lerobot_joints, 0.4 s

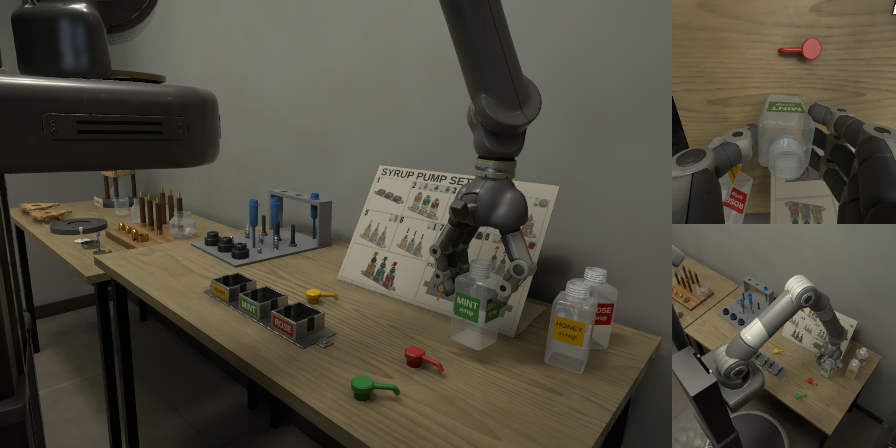R joints 8 49 -6 105 5 31 -130, 571 -107 122, 0 2 -100, -16 99 2, 52, tips 0 -37 175, 30 35 178, 0 38 178, -30 35 178. Torso joints 924. Base. Camera 1 -557 381, 53 82 -23, 84 -54 3
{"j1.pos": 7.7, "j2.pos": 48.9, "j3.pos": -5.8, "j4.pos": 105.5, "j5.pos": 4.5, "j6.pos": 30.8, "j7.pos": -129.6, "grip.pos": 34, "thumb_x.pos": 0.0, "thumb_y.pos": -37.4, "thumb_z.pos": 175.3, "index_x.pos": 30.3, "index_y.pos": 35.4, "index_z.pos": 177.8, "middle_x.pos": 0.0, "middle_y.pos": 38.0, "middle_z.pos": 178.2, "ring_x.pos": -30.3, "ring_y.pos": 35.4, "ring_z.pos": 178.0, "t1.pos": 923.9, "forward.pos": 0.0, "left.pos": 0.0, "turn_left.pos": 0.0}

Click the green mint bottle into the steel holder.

{"j1.pos": 0.0, "j2.pos": 42.3, "j3.pos": -5.1, "j4.pos": 118.5, "j5.pos": 7.6, "j6.pos": 23.2, "j7.pos": -122.2, "grip.pos": 24, "thumb_x.pos": 0.0, "thumb_y.pos": -19.4, "thumb_z.pos": 170.3, "index_x.pos": 30.3, "index_y.pos": 26.4, "index_z.pos": 175.8, "middle_x.pos": 0.0, "middle_y.pos": 25.0, "middle_z.pos": 175.2, "ring_x.pos": -30.3, "ring_y.pos": 26.4, "ring_z.pos": 176.0, "t1.pos": 924.2, "forward.pos": 0.0, "left.pos": 0.0, "turn_left.pos": 0.0}
